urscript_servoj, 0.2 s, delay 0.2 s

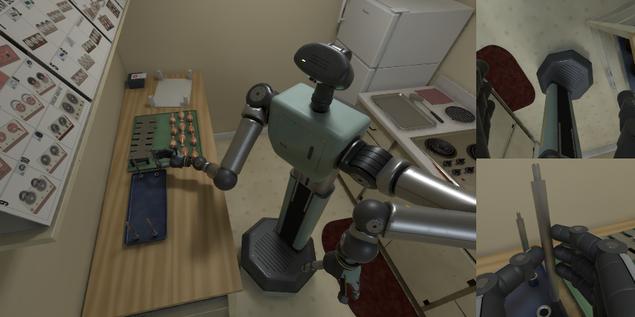R joints 55 -16 134 99 -68 -19 43, 435 -611 139, 61 -79 -1, -79 -61 0, 7, tips 0 -20 144, 23 4 145, 0 5 146, -23 5 146. L joints 156 67 -140 138 -84 24 -90, 354 341 331, 0 0 -100, 48 -88 0, 126, tips 0 76 145, 23 -74 147, 0 -74 147, -23 -74 147. Torso joints 869. Base. Camera 721 329 1106, -46 -50 -74, -75 67 1
servoj([0.9580, -0.2815, 2.3464, 1.7216, -1.1867, -0.3258, 0.7588]) # right
rq_move(241) # right
set_thumb([0.000, -0.020, 0.144]) # right
set_index([0.023, 0.004, 0.145]) # right
set_middle([0.000, 0.005, 0.146]) # right
set_ring([-0.023, 0.005, 0.146]) # right
servoj([2.7227, 1.1755, -2.4428, 2.4058, -1.4589, 0.4178, -1.5674]) # left
rq_move(0) # left
set_thumb([0.000, 0.076, 0.145]) # left
set_index([0.023, -0.074, 0.147]) # left
set_middle([0.000, -0.074, 0.147]) # left
set_ring([-0.023, -0.074, 0.147]) # left
set_torso([0.869])
set_base([0.000, 0.000, 0.0000])

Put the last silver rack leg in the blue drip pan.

servoj([0.9168, -0.2677, 2.3344, 1.5783, -1.1608, -0.2688, 0.6850]) # right
rq_move(255) # right
set_thumb([0.000, -0.013, 0.141]) # right
set_index([0.023, -0.001, 0.143]) # right
set_middle([0.000, 0.001, 0.144]) # right
set_ring([-0.023, 0.001, 0.144]) # right
servoj([2.7244, 1.1777, -2.4432, 2.4072, -1.4606, 0.4178, -1.5680]) # left
set_base([0.000, 0.000, 0.0003])
